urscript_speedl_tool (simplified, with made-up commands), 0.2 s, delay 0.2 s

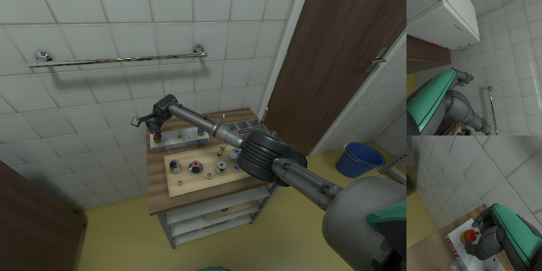R -197 478 501, 0 100 1, -69 -1 72, 21, tips 14 21 124, 16 73 125, 6 43 73, -10 41 64, -21 39 58. L -509 109 -19, 25 -17 95, 86 -41 -30, 96, tips 15 12 123, 21 -106 124, 4 -106 125, -13 -107 122, -28 -104 102. Base. Head -16 38. Camera 549, 2 69 72, 100 -3 0

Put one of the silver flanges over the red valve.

right: speedl(in_tool([0.005, 0.000, -0.089, 0.00, 0.00, 0.00]), a=5)
right: rq_move(198)
right: set_thumb([0.000, 0.000, 0.000])
right: set_index([0.000, 0.000, 0.000])
right: set_middle([0.000, 0.000, 0.000])
right: set_ring([0.000, 0.000, 0.000])
right: set_little([0.000, 0.000, 0.000])
left: speedl(in_tool([0.000, 0.000, 0.000, 0.00, 0.00, 0.00]), a=5)
left: rq_move(0)
left: set_thumb([0.000, 0.000, 0.000])
left: set_index([0.000, 0.000, 0.000])
left: set_middle([0.000, 0.000, 0.000])
left: set_ring([0.000, 0.000, 0.000])
left: set_little([0.000, 0.000, 0.000])
set_base([0.000, 0.000, 0.00])
set_head([0.00, 0.00])
